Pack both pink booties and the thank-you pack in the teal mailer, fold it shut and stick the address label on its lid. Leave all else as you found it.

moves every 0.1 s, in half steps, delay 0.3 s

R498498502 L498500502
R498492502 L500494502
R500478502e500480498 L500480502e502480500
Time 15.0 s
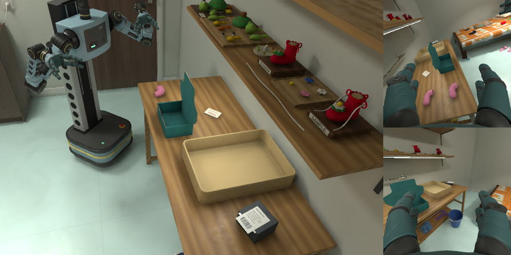C540 R367678556585507448447501415112t519434631i519566631m481566631r481434631e290739612 L441677686525529408406532484112t519566631i519434631m481434631r481566631e431730770

R500460502e500462498 L500460502e502462500
R500446502e500448500 L498446502e500448500
R497442504e500444502 L497442504e498444500
R497450504e499450506 L497450504e496450501
R498466502e499466506 L498466502e496468501
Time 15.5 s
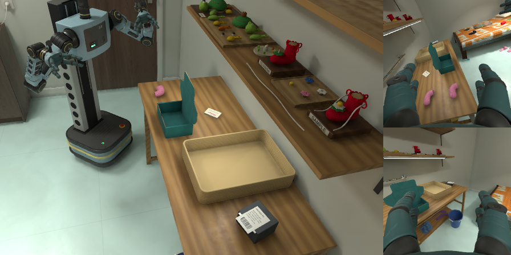C540 R367675556585507448447501415112t519434631i519566631m481566631r481434631e290734611 L442674686525529408406532484112t519566631i519434631m481434631r481566631e432726770

hold
hold
hold
hold
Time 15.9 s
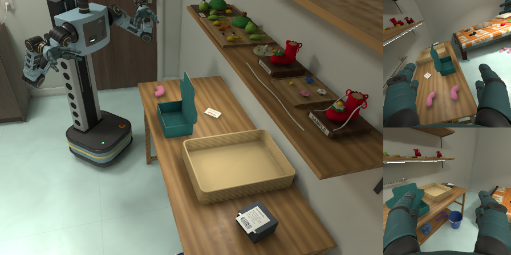C540 R367668556585507448447501415112t519434631i519566631m481566631r481434631e290728612 L441667686525529408406532484112t519566631i519434631m481434631r481566631e431719770

hold
B501498500
B505490502
B511479504
B518467506
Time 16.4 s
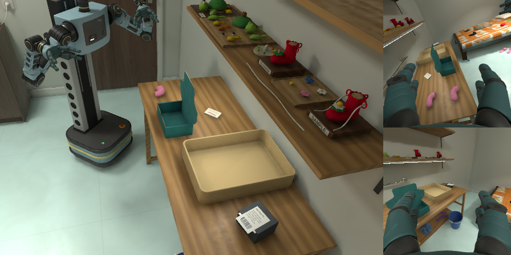C540 R367667556585507448447501415112t519434631i519566631m481566631r481434631e290728612 L441666686525529408406532484112t519566631i519434631m481434631r481566631e431719770

B523457507
B527449508
B530444509
B531442510
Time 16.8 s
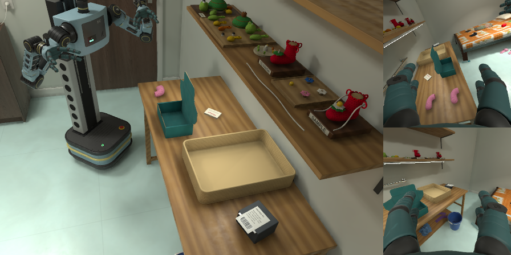C540 R369666547585507449448501414112t519434631i519566631m481566631r481434631e292728598 L442666678526529408407532483112t519566631i519434631m481434631r481566631e431719757

B531442511
B530445510
B527451509
B522459507
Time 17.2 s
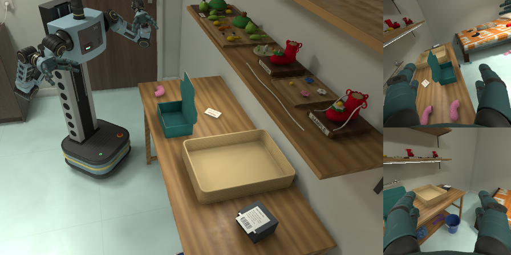C540 R375667520587507451451501413112t519434631i519566631m481566631r481434631e296728570 L444666653529529409407532481112t519566631i519434631m481434631r481566631e430719733

B517468505
L498498512 B511479503
B505491502
R499496508 B506495503
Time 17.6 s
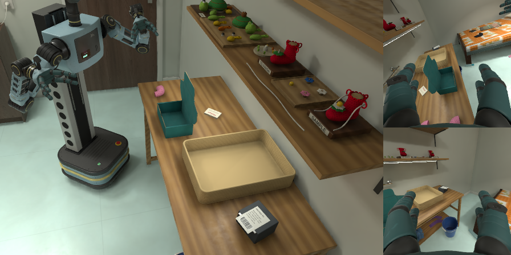C540 R380668498588507453453501412112t519434631i519566631m481566631r481434631e299728548 L446667633531529410408532479112t519566631i519434631m481434631r481566631e430719715

B514491506
B526484510
B537477514
B546471517
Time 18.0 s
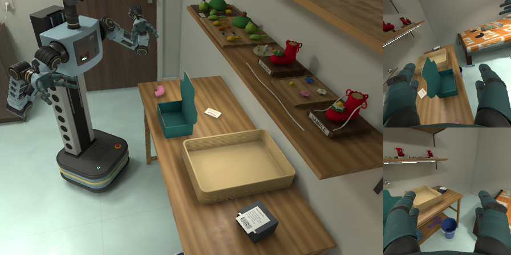C540 R382666495588507454454501411112t519434631i519566631m481566631r481434631e302728543 L446666630532529410408532478112t519566631i519434631m481434631r481566631e431719711

B552467520
B556466522
B557465523
B556466522
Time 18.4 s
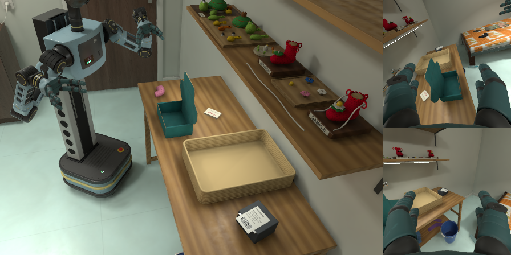C540 R399667481590507458457501410112t519434631i519566631m481566631r481434631e319728525 L458666619536529411409532474112t519566631i519434631m481434631r481566631e440719698

B552468520
B546471518
B538476515
B529482511
